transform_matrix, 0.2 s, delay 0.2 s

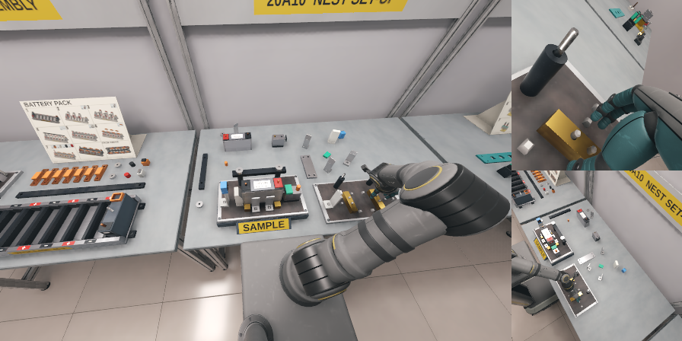R 308 -399 60, 1 -1 -100, 2 -100 1, 50, tips 13 8 105, 18 71 106, 4 71 106. Base. Head -6 53. Camera 13 150 691, 60 -6 -80, -10 -100 0
matrix: 1.000 0.019 0.009 0.308 0.019 -1.000 -0.012 -0.399 0.008 0.012 -1.000 0.060; gripper: 0.050; thumb: 0.013 0.008 0.105; index: 0.018 0.071 0.106; middle: 0.004 0.071 0.106
base: 0.000 0.000 0.000
head: -0.099 0.920

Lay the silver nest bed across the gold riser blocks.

matrix: 1.000 0.010 0.001 0.359 0.010 -1.000 -0.011 -0.348 0.001 0.012 -1.000 0.124; gripper: 0.063; thumb: 0.013 0.001 0.104; index: 0.018 0.077 0.105; middle: 0.004 0.077 0.106
